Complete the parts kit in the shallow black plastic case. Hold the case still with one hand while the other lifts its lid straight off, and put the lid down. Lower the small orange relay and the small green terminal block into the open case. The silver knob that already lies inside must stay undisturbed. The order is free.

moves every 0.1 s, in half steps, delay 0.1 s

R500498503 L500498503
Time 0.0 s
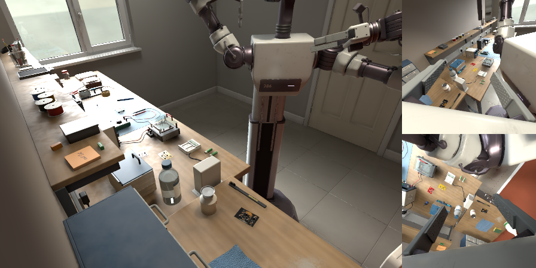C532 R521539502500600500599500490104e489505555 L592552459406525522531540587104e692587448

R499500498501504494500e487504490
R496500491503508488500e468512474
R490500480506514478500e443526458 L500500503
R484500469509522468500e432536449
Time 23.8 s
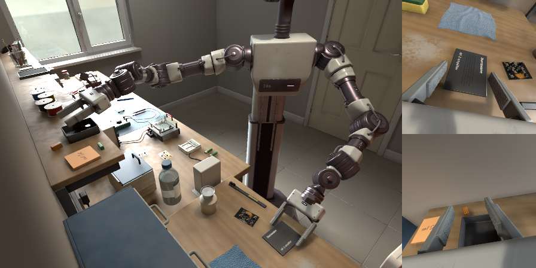C532 R384586408432527432429498570062e447592515 L559682370434557451441500580093e654626445

R483500450525486476500e537442372 L498482504
R483500458523486480487 L498464504
R484516472520490483500 L506444505
R486536485516494488500 L514434512
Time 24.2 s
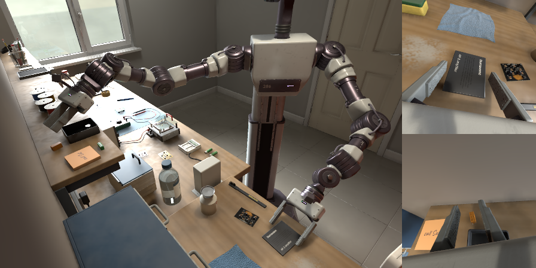C532 R380588397446549432421500562036e453584490 L558680370434557451441500581094e654624444

R492548496510498493500 L528424521
R495548504 L538422531
R497534510 L552420539
R500514510501502502500 L556420545
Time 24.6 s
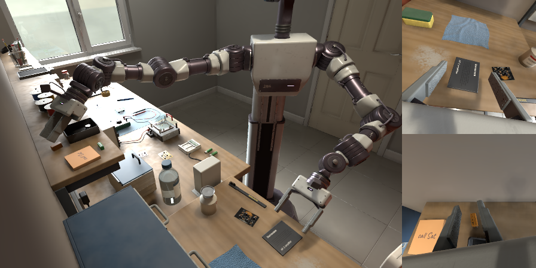C532 R378594393452557433419501558035e456575484 L562668373434557451441500580094e663619443

L560420547
L561426544
L550440537
R504498505 L536458528
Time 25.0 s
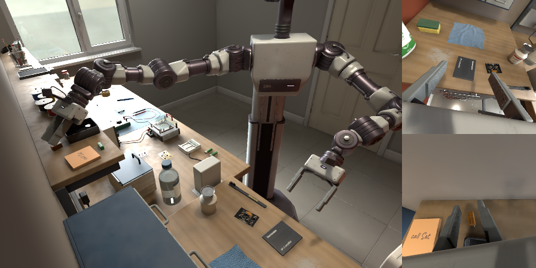C532 R378598394452558434419500559035e456576484 L574651382434557451440500580094e678612446

L518476514
L506490505
hold
hold
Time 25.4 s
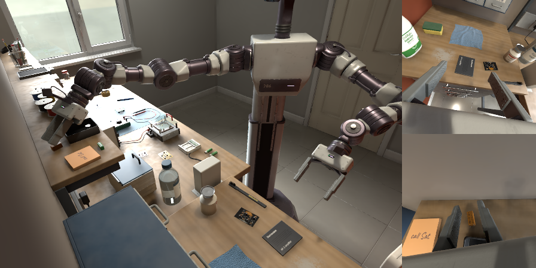C532 R377598394452558434419500559035e456576484 L578645385434557451441500580094e682609447

hold
hold
hold
R508498507 L505500504
hold
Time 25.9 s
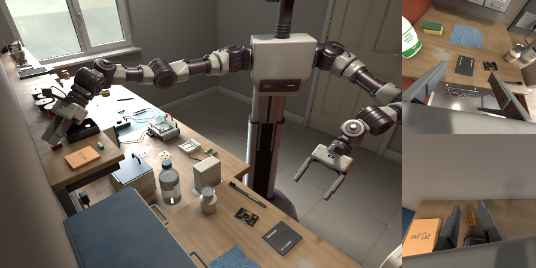C532 R377598394452558434419500559035e456576484 L578645385434557451441500581094e682609447

hold
hold
R507506502
R507514502500500500497
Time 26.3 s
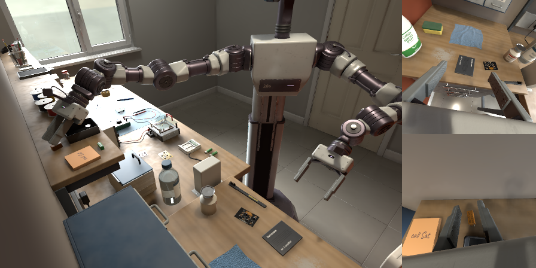C532 R378598394452558434419500559035e456577484 L579646385434557451441500581094e683609447

R507518502500498500500
R507514502
hold
hold
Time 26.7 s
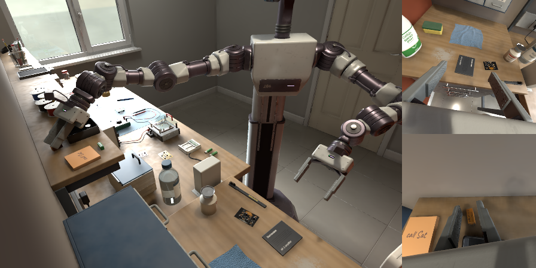C532 R378601394452558434419500559032e456579485 L579646385434557451441500581094e683609447

hold
R505496504500500500477
hold
R505498504
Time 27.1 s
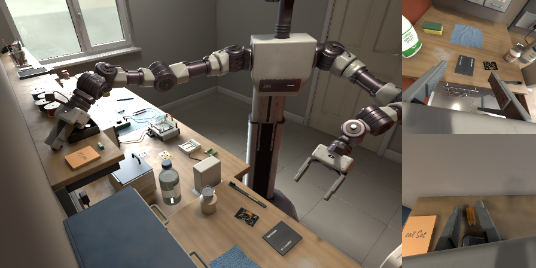C532 R378602394452558434419500559032e456579485 L579646385434557451441500581094e683609447

hold
hold
hold
hold
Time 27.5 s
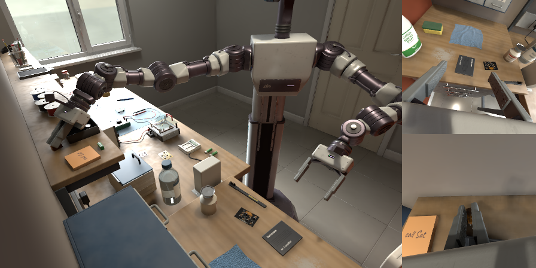C532 R378602394452558434419500558012e456579485 L579646385434557451441500581094e683609447

hold
R504476505
R505452506
R508430514498506501500
R512426526498512501500
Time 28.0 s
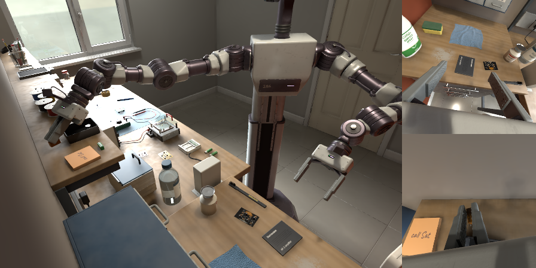C532 R378596394452558434419500559012e456576484 L579646385434557451441500581094e683609447

R515446546500522500500
R518472564500528500500
R522498569500530500500
R521510564500526500500e490548527
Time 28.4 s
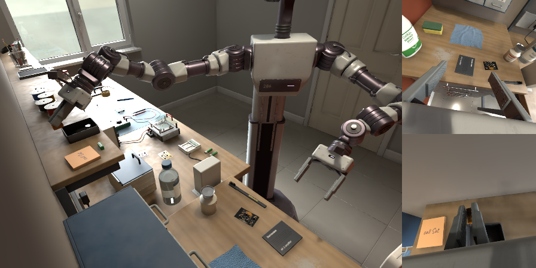C532 R381587403442557442429500571012e454579489 L579646385434557451441500581094e683609447

R518520551502516499500 L501498502
R515524534
R509516518502502499500
hold
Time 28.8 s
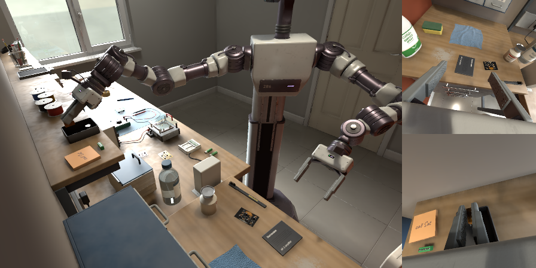C532 R383591412437557448436500577012e452587495 L579646385434557451441500581094e683609447

R504500505
hold
hold
R504512502
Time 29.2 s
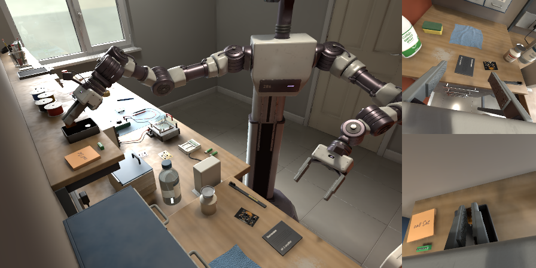C532 R383592412437558448437500577012e451588495 L579646385434557451441500581094e683609447

R504526502
R504536502
R502534503
R504528502
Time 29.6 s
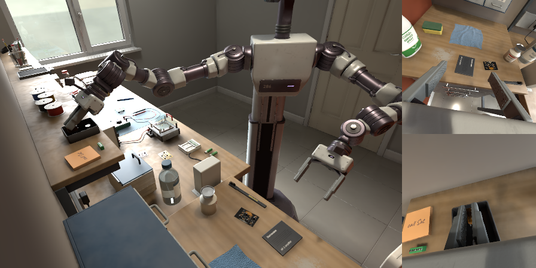C532 R383597412437558448437500577012e451590497 L579646385434557451441500581094e683609447

R504518505497500500510
R505506504498500501505
R504500505500500500500
hold
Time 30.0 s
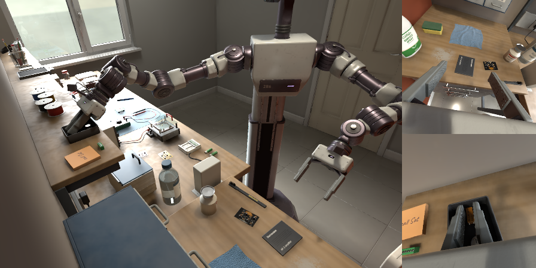C532 R383601412437557448437500577017e451593499 L579646385434557451441500581094e683609447

hold
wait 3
R503496500
hold
hold
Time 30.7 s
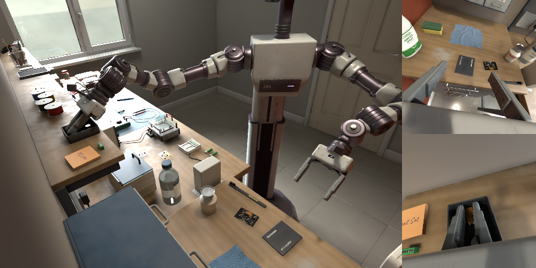C532 R383601412437558448437500577017e451592499 L579646385434557451441500581094e683609447

R502498503
hold
hold
R504472505
R505446504500500500505
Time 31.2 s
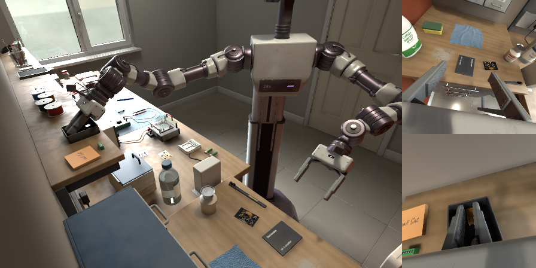C532 R383601411437558448437500577017e451592499 L579646385434557451441500581094e683609447

R519426496
R540426483502500499516
R571450464503500498500
R596480451504500495520e539500426
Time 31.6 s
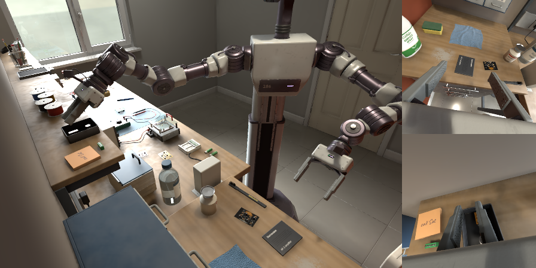C532 R387588409437558448437500577031e452586493 L579645385434557451441500581094e683609447

R610498443504500495500e547514420
R608504444504500495512e559520416
R589522456505500496500e554536432
R566544471e548554457
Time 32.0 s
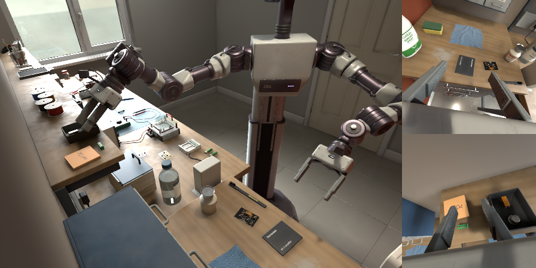C532 R407588397439561450436500577052e461587478 L579646385434557451441500581094e683609447

R534556489503502498500e525560486
R513550500
R504530505
hold
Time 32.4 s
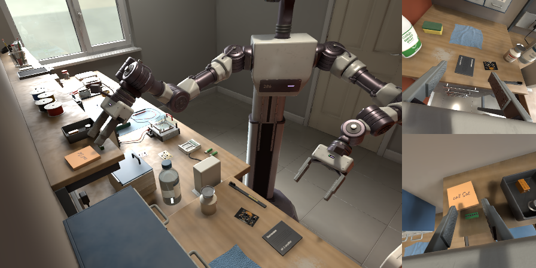C532 R413598394440563451437500578052e467598473 L579646385434557451441500581094e683609447

R505498504
hold
hold
R504504505
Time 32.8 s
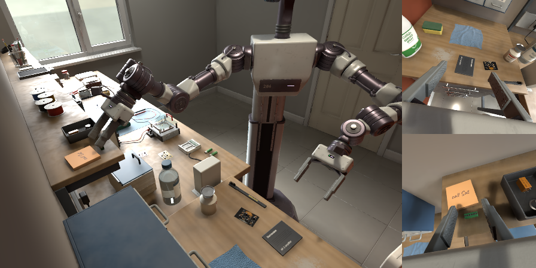C532 R413598394440563451437500578052e467599473 L579646385434557451441500581094e683609447

R505512504500500500497
R505516504
R507514502
R505506504
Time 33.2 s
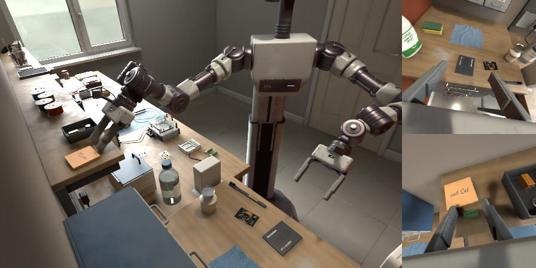C532 R413601394440563451437499578052e466600474 L579646385434557451441500581094e683609447

hold
hold
R505498504500500500476
hold
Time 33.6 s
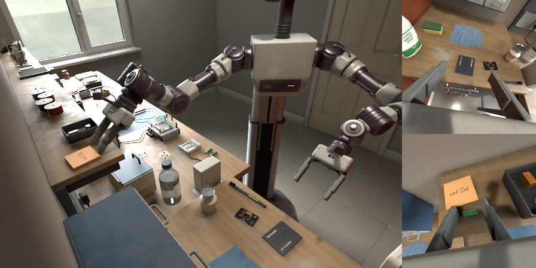C532 R413602394440563451437500578048e466601475 L579646385434557451441500581094e683609447

hold
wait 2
R504496505
R504496505498500501495
hold
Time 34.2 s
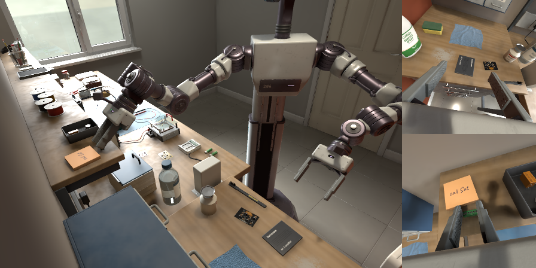C532 R413602394440563451437500578029e466601475 L579646385434557451441500581094e683609447

hold
hold
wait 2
R502468506
R496442511e510474477
